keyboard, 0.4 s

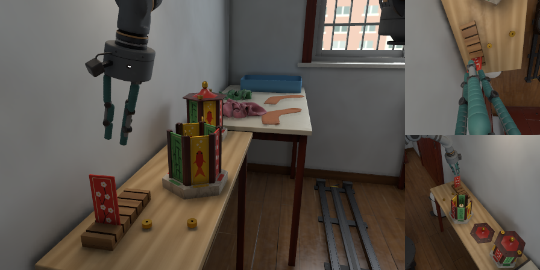R -191 218 674, -24 97 8, 95 21 21, 30. Base. Camera 1214, 0 31 95, 100 1 0

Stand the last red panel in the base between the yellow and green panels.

> a30 f32 s37 q5
